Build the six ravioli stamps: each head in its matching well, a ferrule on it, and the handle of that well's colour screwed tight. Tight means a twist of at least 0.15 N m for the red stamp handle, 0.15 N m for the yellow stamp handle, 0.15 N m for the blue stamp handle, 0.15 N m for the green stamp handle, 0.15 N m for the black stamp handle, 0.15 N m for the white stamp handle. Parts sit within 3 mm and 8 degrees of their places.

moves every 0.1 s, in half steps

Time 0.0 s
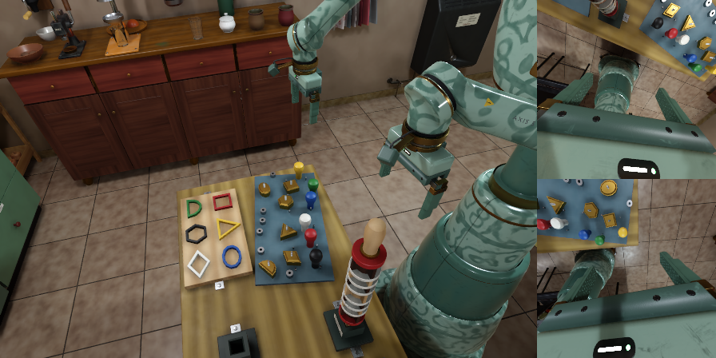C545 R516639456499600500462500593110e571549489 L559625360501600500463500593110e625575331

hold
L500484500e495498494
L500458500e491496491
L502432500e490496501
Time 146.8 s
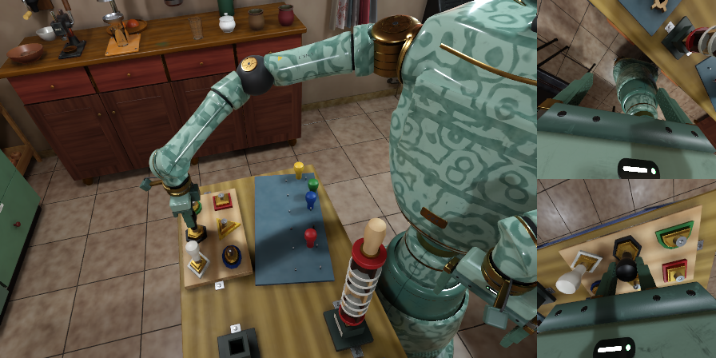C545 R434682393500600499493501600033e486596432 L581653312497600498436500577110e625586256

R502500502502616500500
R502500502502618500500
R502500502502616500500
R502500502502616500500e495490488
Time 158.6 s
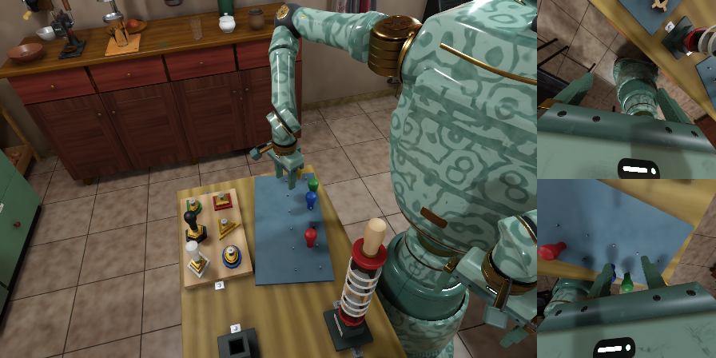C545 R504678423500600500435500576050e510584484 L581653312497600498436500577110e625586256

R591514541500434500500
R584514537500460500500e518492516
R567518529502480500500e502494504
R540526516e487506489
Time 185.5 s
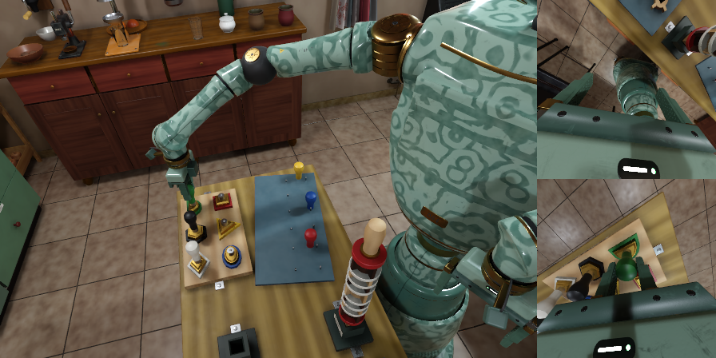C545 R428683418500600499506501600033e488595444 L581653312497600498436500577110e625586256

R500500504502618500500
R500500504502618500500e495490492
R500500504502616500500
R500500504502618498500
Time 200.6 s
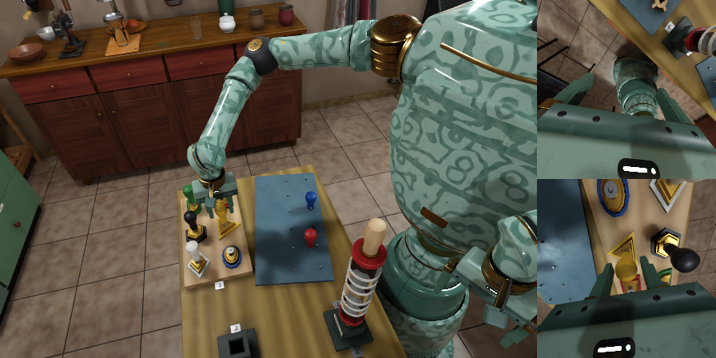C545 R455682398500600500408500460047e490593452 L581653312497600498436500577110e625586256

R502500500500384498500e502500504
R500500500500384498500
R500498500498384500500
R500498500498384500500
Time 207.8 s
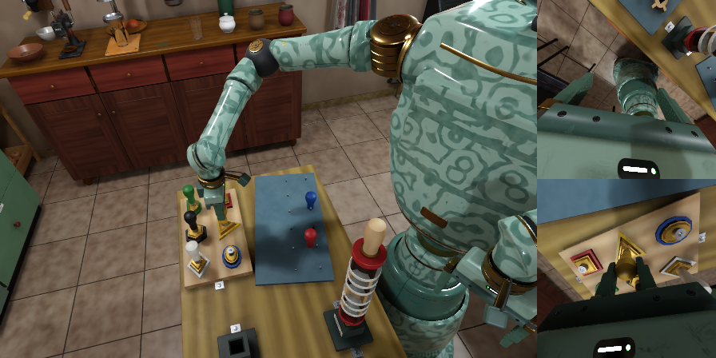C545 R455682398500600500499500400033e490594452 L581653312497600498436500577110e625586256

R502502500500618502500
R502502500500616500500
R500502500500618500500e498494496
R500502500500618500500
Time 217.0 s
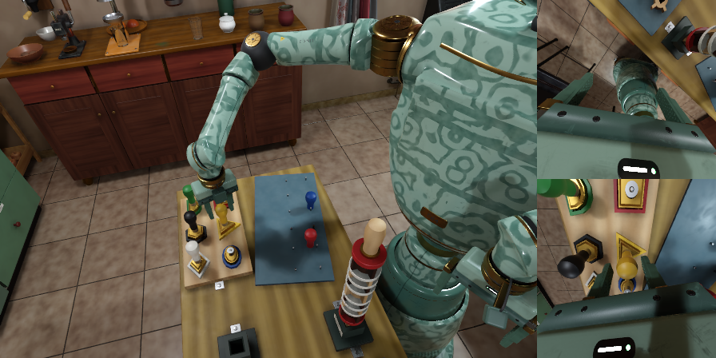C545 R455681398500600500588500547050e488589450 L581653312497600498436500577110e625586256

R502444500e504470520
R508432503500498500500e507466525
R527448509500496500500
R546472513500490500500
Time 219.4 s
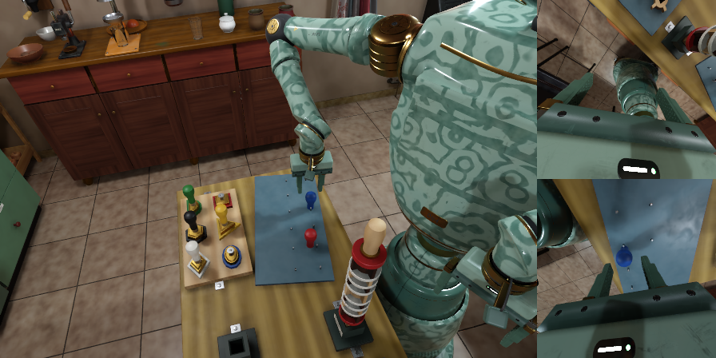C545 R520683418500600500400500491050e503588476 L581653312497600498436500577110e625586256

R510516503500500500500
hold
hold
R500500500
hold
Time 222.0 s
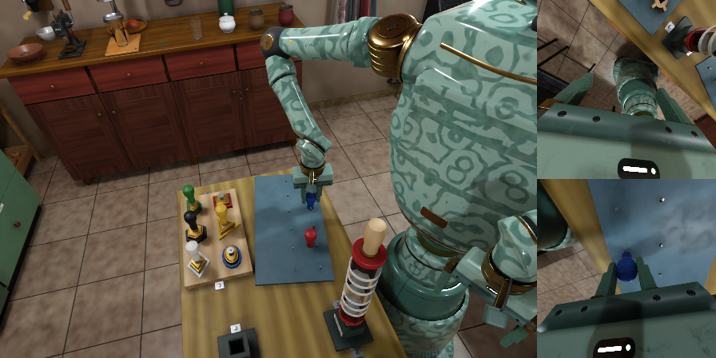C545 R521694418500600500400500490033e499594470 L581653312497600498436500577110e625586256

R498462500
R491444493
R480438484500498500500
R465456472502488500500
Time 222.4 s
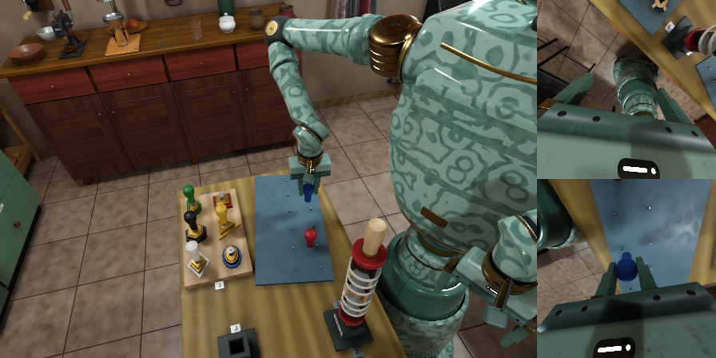C545 R518682416500600500401500489033e502589475 L581653312497600498436500577110e625586256

R452480463502472500500
R447492457500448500500
R447494457498426500500
R447492457500410500500
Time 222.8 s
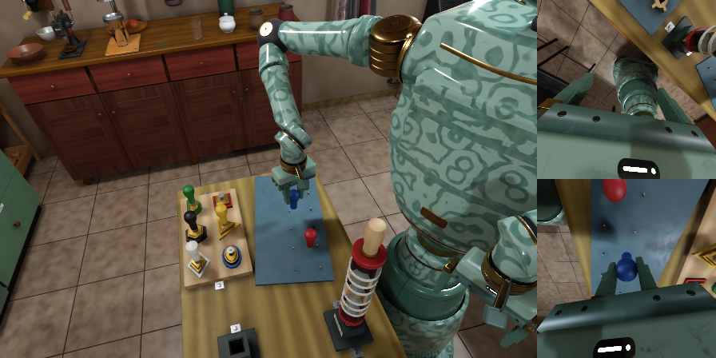C545 R506680407500600500416500446033e498589469 L581653312497600498436500577110e625586256

R447492457500402500500
R445494458500400500500
R445494460500400500500
R447494459498398500500e480492460
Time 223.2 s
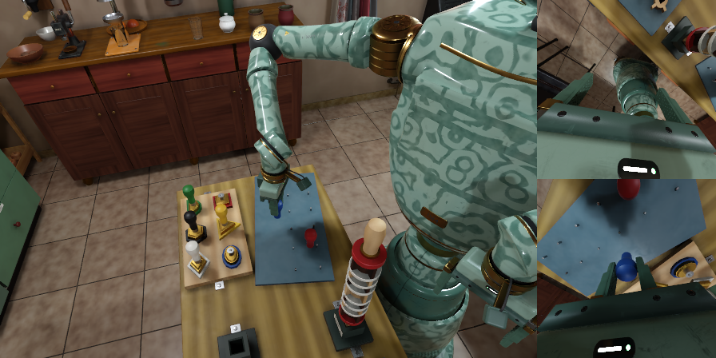C545 R494679397500600500477500403033e493589461 L581653312497600498436500577110e625586256

R447494459498398500500e482494460
R447492459500398500500
R447494459500400500500
R447494459500400500500
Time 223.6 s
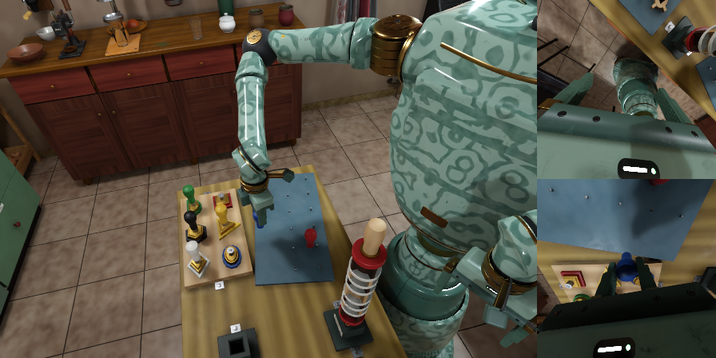C545 R482678388500600500551500414033e489588452 L581653312497600498436500577110e625586256

R447494459500400500500
R447494457498408500500
R447494459498422500500
R447494459500446500500e489500451
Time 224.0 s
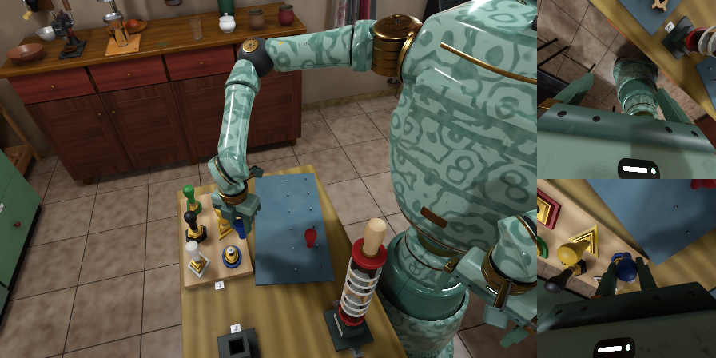C545 R471677380500600500590500457033e486590443 L581653312497600498436500577110e625586256

R449498459500468500500
R462508468498486502500
R478520482
R489516495
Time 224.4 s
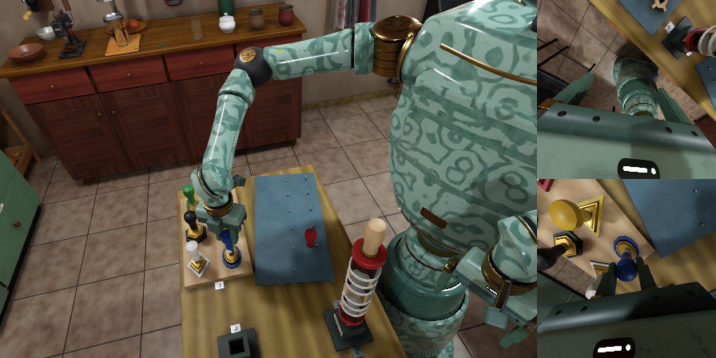C545 R463679373500600500596500470033e485591434 L580653312497600498436500577110e625586256

R498508500
R500504500500500500500
hold
hold
R502498502
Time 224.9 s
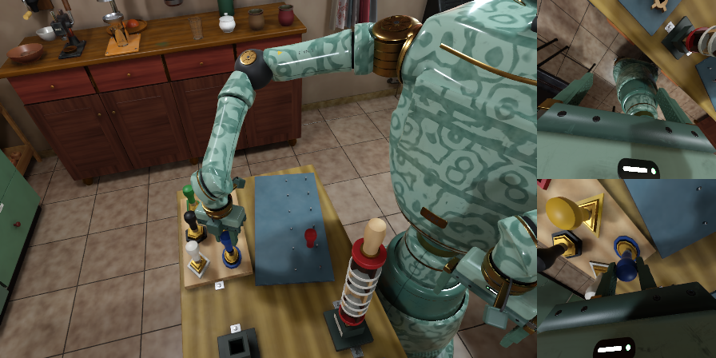C545 R462680373500600500596500470033e485592433 L581653312497600498436500577110e625586256

hold
hold
R500500500
R500504500
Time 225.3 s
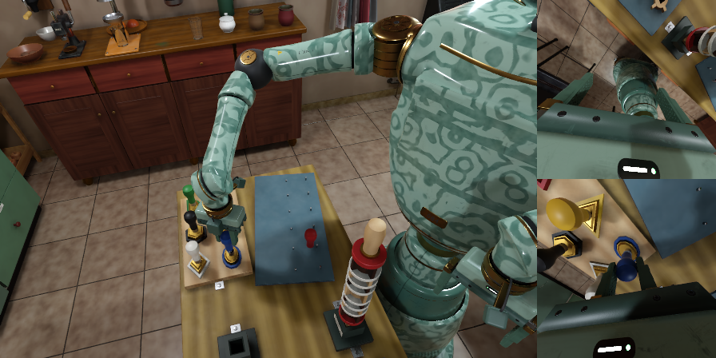C545 R462680373500600500595500470033e485592434 L581653312497600498436500577110e625586256

R502508500
R502512500
hold
hold
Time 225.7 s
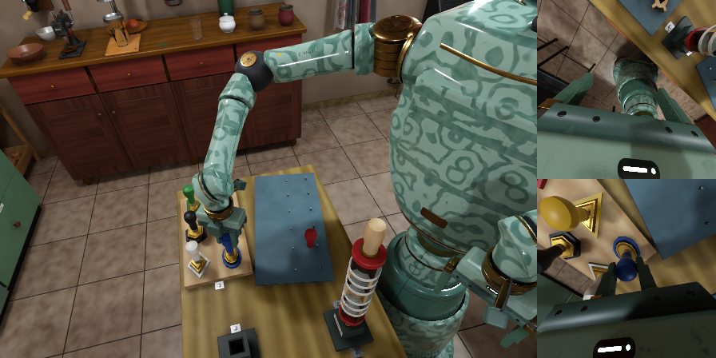C545 R462682373499600500595500470033e485593433 L581653312497600498436500577110e625586256

R500502502500548500500
R500502502500596500500
R500502502500614500500e497490490
R500502500500616500500
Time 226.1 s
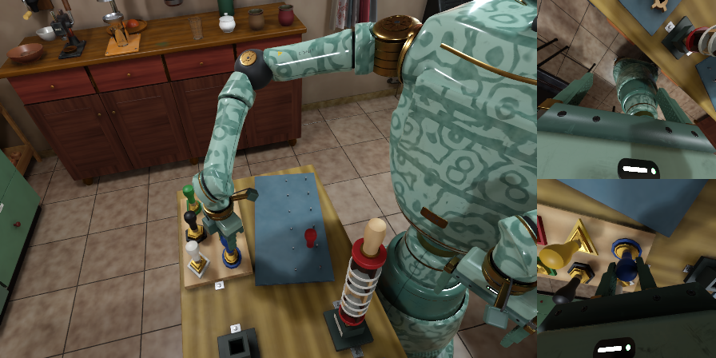C545 R462682373500600500564500423033e485592432 L581653312497600498436500577110e625586256

R500502500502616500500
R500502500500616500500
R500502502500616500500e497488492
R500502502500616500500
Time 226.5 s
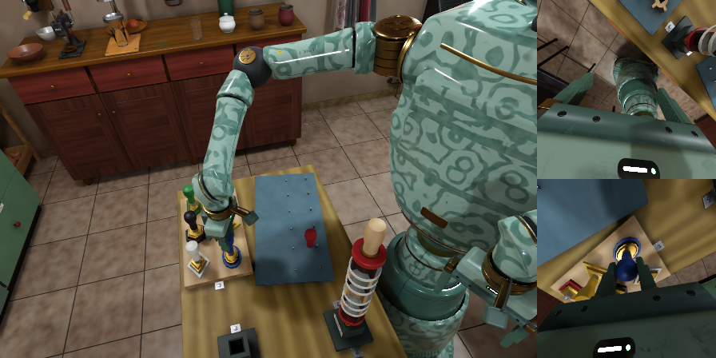C545 R463682373500600500481500402033e485590431 L581653312497600498436500577110e625586256

R498502502500614500500
R498502502500616500500
R498502502500616500500e499488490
R500502502502614502500
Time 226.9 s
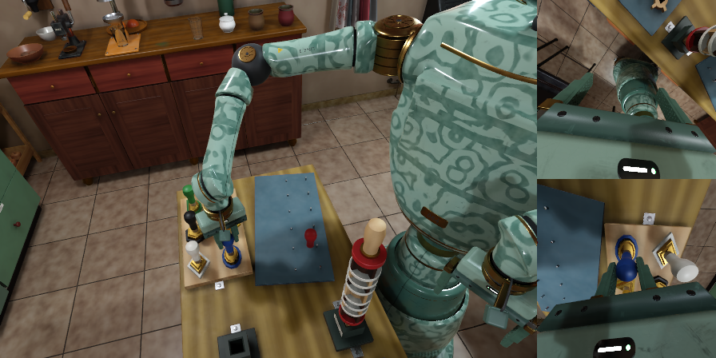C545 R462682373500600500408500461033e484588430 L581653312497600498436500577110e625586256

R500502502502614502500
R500502500500614500500
R500502502500616500500
R500502502500616500500e500500502
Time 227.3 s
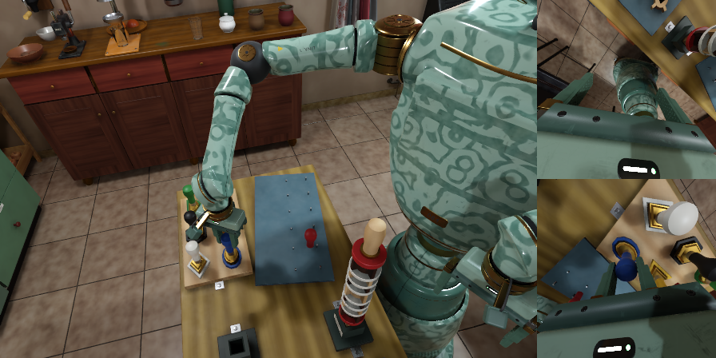C545 R462682373500600500411500546033e484586428 L581653312497600498436500577110e625586256

R500502502500614500500e501508508
R500502502502614500500
R500502502502614500500
R500502502502616502500e500504502
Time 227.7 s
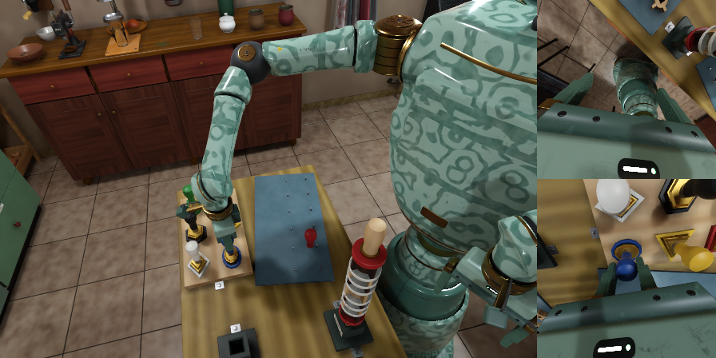C545 R462682373501600500468501595033e484586428 L581653312497600498436500577110e625586256

R502502502502616502500
R500502502500614500500
R500502502500614500500e500504500
R502502500502606500500
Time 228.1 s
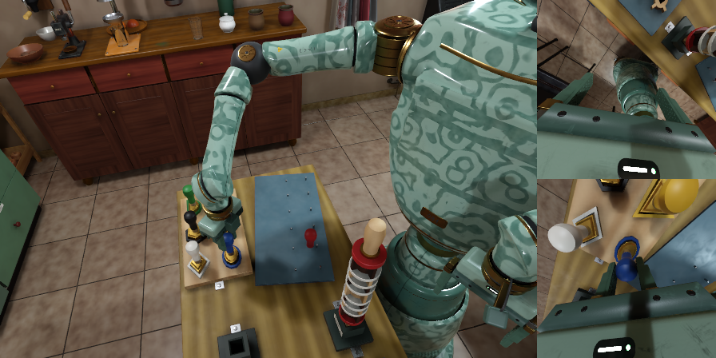C545 R462682373500600500553500585033e484586429 L581653312497600498436500577110e625586256

R502502500502566500500
hold
R500502502500504500500
hold
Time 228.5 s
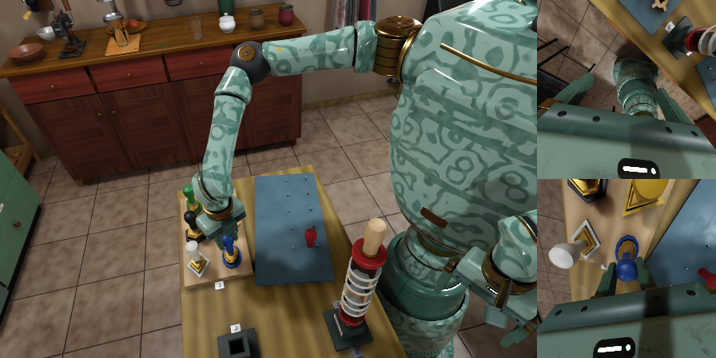C545 R462682373500600500575500566033e484586428 L581653312497600498436500577110e625586256

hold
R502502500500498500513
hold
hold
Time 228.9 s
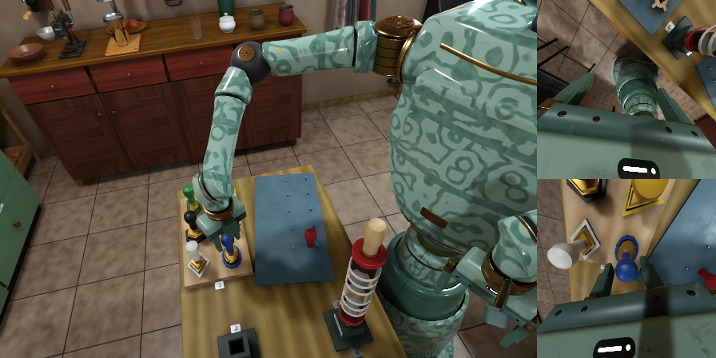C545 R462683373500600500575500566046e484586428 L581653312497600498436500577110e625586256

hold
R500498500500492500500
R500498502500450500500
R500498502500406500500
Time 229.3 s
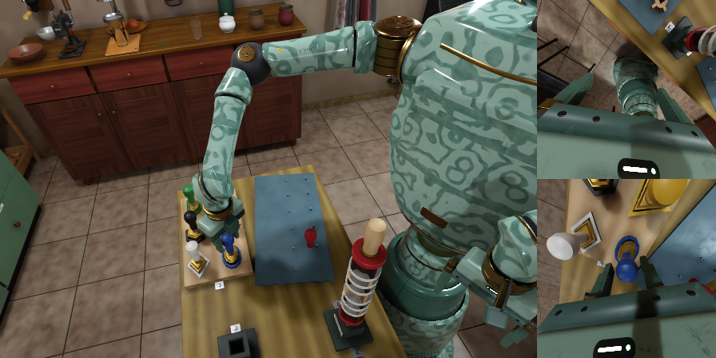C545 R462683373500600500555500583046e484587429 L581653312497600498436500577110e625586256

R502500502500388500500
R502498500500386500500
R500498500500384500500e500506500
R500498500500384500500
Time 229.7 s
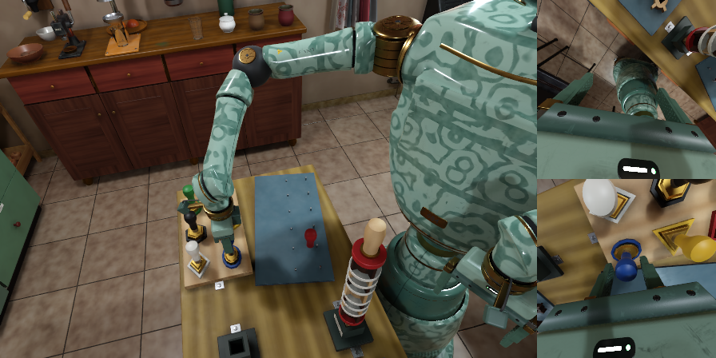C545 R462682373500600500471500596046e484589431 L581653312497600498436500577110e625586256

R500500500500384500500
R502500502500384498500
R500498502500384500500
R500498500500384500500
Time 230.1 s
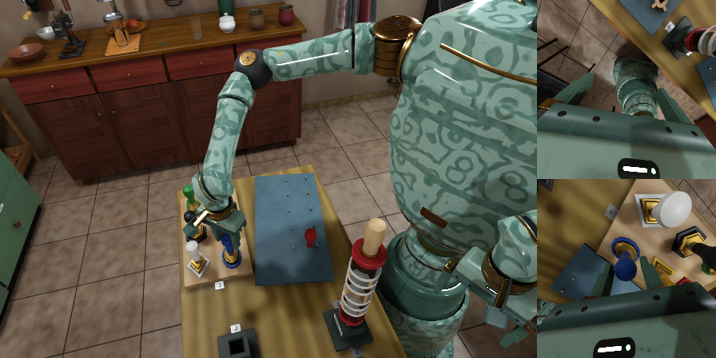C545 R462682373500600500412500548046e485592432 L581653312497600498436500577110e625586256

R502500500500384500500e502504502
R502500500500386500500
R500498500500386500500
R500500502500384500500
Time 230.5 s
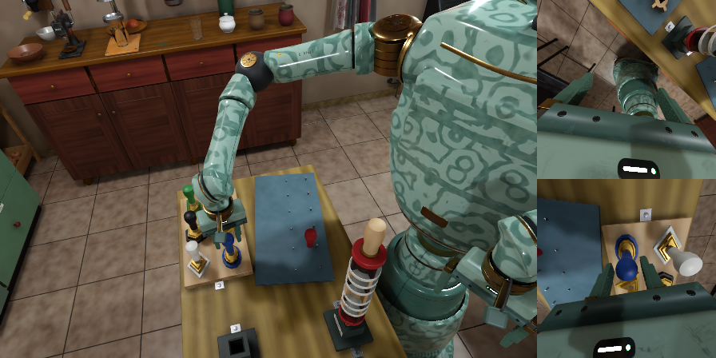C545 R463682373500600500412500453046e485593433 L581653312497600498436500577110e625586256

R500500502500384500500
R500500500500384500500e500504502
R500498500500384500500
R500498500500384498500
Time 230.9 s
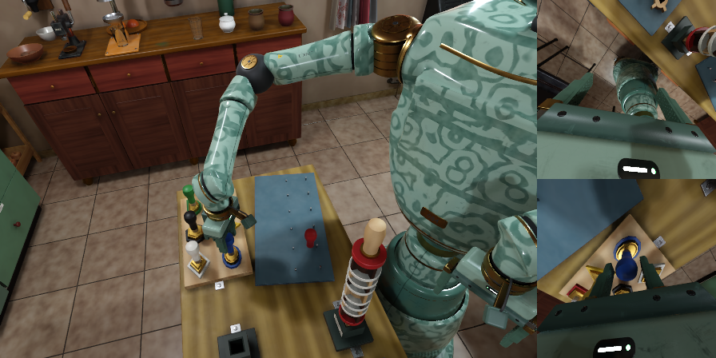C545 R462682373500600500470500405046e486595434 L581653312497600498436500577110e625586256

R502500502500384498500
R502500502498384500500
R500498500498386500500e500502502
R500500500500392500460
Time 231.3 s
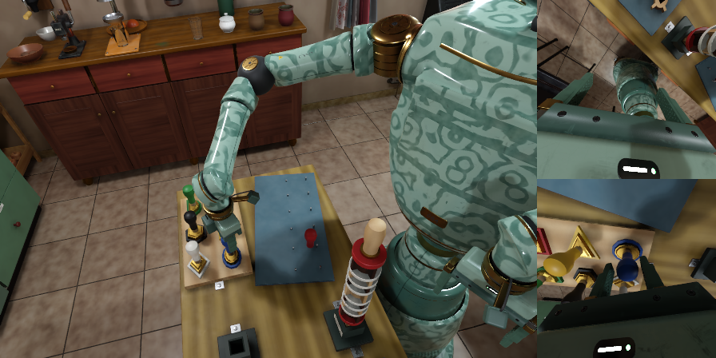C545 R462682373500600500555500416046e486597435 L581653312497600498436500577110e625586256

R500500498500432500460
R500500500500478500466
hold
R502500502500508500500
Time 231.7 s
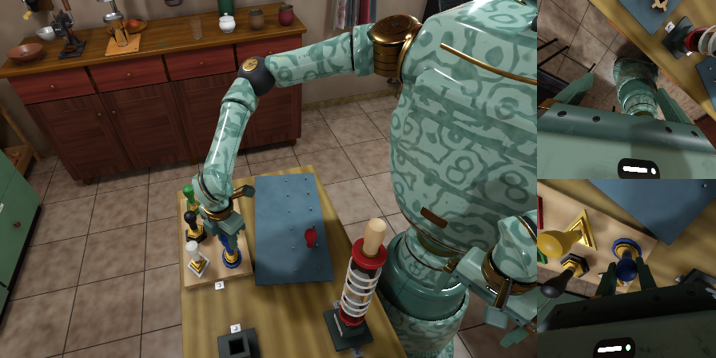C545 R462682373500600500577500436033e486597434 L581653312497600498436500577110e625586256

R502500502500550500500
R500500500500596500500
R500500500500614500500
R500500500500616500500e498488496
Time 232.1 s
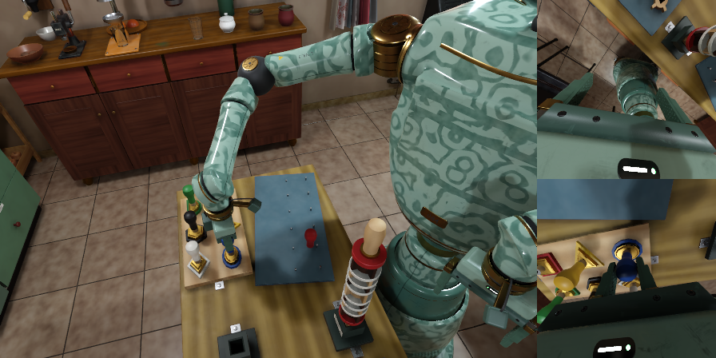C545 R463682373500600500517500401033e486597434 L581653312497600498436500577110e625586256

R500500500500616502500
R500500500500616502500
R500502500500618500500
R500502502500618500500
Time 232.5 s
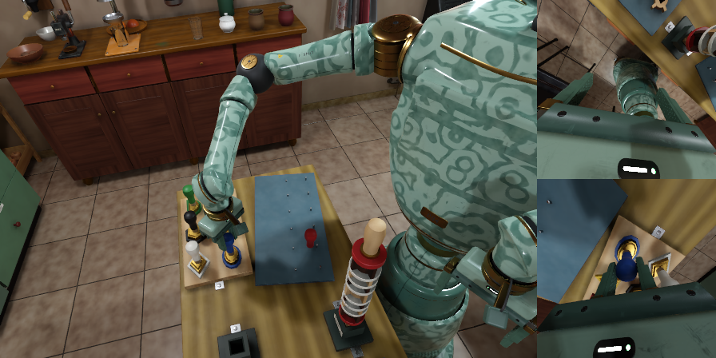C545 R463682373500600500434500425033e486595433 L581653312497600498436500577110e625586256

R500502502500618502500e497488494
R498502502500616502500
R498502502500616500500
R498502502500616500500
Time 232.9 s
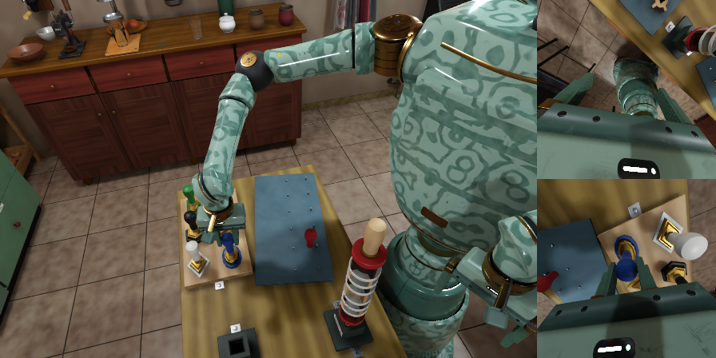C545 R463682373501600499400501504033e485593433 L581653312497600498436500577110e625586256

R498502502502618502500e497488492
R500502502502618502500
R498502502502618502500
R498502502502616502500
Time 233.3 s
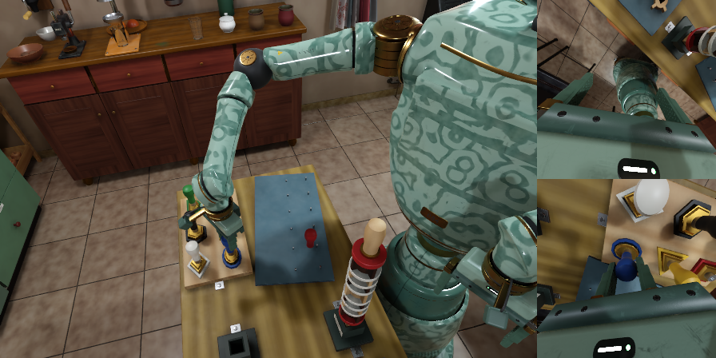C545 R463682373501600499441501581033e485591432 L581653312497600498436500577110e625586256

R500502502502616502500e497488488
R500502502502618502500
R500502502502616500500
R500502504502616500500
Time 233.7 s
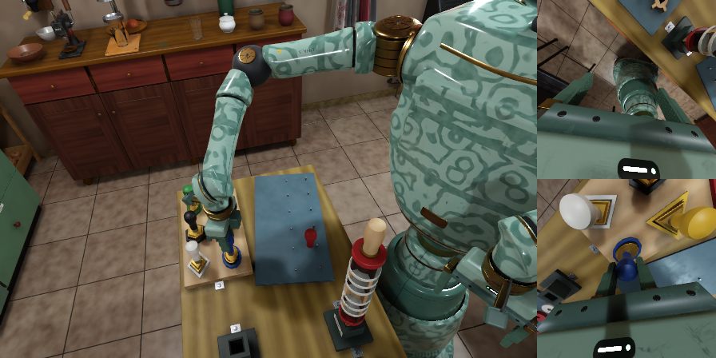C545 R462682373500600499515501599033e484589430 L581653312497600498436500577110e625586256

R500502502502618500500e499486488
R502502502502610500500
R502500502502568500500
hold
